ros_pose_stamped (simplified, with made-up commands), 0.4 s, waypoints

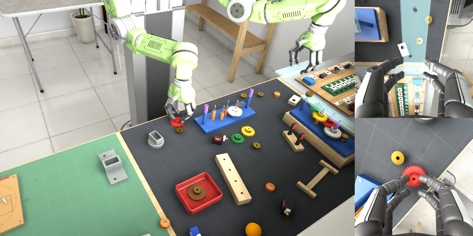R 352 -115 22, 0 0 -100, -82 -57 0, 16, tips 18 -16 147, 18 17 147, -18 16 146, -18 -16 146. L 427 396 148, 0 -1 -100, -100 1 0, 38, tips 19 26 146, 18 -27 146, -18 -27 145, -18 27 145. Base. Camera 953 -506 688, -61 39 -69, 49 87 6
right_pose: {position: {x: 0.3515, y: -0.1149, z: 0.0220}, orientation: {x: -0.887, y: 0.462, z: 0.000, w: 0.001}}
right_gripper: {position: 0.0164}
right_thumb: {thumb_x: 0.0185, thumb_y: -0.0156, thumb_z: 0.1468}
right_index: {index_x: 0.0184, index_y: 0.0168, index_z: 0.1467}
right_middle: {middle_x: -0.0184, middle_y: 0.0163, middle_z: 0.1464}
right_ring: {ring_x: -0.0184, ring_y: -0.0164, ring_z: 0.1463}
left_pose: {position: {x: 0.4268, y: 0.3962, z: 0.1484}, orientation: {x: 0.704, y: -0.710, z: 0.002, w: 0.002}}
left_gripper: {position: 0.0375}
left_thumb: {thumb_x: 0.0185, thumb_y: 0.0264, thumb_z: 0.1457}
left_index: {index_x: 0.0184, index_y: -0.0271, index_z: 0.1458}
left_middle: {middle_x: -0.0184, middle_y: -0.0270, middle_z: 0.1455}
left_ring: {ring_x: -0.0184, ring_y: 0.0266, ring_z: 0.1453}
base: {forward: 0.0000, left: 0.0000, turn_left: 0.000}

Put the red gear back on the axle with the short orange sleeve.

right_pose: {position: {x: 0.3519, y: -0.1129, z: 0.0636}, orientation: {x: -0.887, y: 0.462, z: 0.000, w: 0.001}}
right_gripper: {position: 0.0000}
right_thumb: {thumb_x: 0.0185, thumb_y: -0.0042, thumb_z: 0.1417}
right_index: {index_x: 0.0184, index_y: 0.0001, index_z: 0.1397}
right_middle: {middle_x: -0.0184, middle_y: 0.0014, middle_z: 0.1400}
right_ring: {ring_x: -0.0184, ring_y: -0.0016, ring_z: 0.1399}
left_pose: {position: {x: 0.4268, y: 0.3961, z: 0.1488}, orientation: {x: 0.704, y: -0.710, z: 0.002, w: 0.001}}
left_gripper: {position: 0.0227}
left_thumb: {thumb_x: 0.0185, thumb_y: 0.0036, thumb_z: 0.1368}
left_index: {index_x: 0.0184, index_y: 0.0073, index_z: 0.1310}
left_middle: {middle_x: -0.0184, middle_y: 0.0067, middle_z: 0.1319}
left_ring: {ring_x: -0.0184, ring_y: -0.0073, ring_z: 0.1304}
base: {forward: 0.0000, left: 0.0001, turn_left: 0.000}
